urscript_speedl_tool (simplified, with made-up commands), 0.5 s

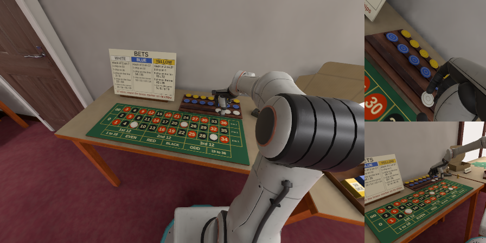R 226 518 646, 0 100 -1, -6 1 100, 29, tips 23 32 155, 23 102 157, 9 62 105, -14 57 94, -30 56 84. Base. Camera 565, 0 69 73, 100 0 0

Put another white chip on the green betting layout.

speedl(in_tool([-0.023, 0.058, 0.036, 0.00, 0.00, 0.00]), a=5)
rq_move(202)
set_thumb([0.000, 0.000, 0.000])
set_index([0.000, 0.000, 0.000])
set_middle([0.000, 0.000, 0.000])
set_ring([0.000, 0.000, 0.000])
set_little([0.000, 0.000, 0.000])
set_base([0.000, 0.000, 0.000])
